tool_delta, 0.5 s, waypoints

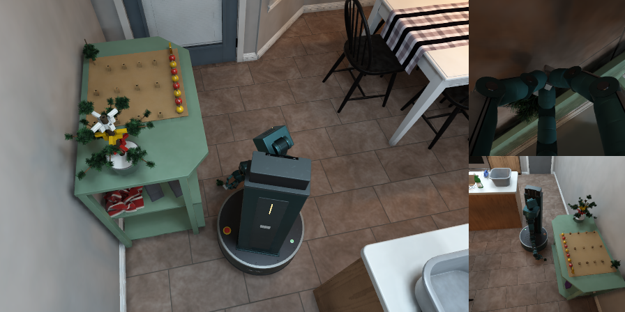R 7 1994 999, -60 72 -35, -50 -68 -54, 4, tips 0 -9 151, 10 6 152, -9 5 152. Base. Camera 2048, 2 85 53, 100 -2 0

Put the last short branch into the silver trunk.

R503517484499500500496t500507497i489493494m512493493
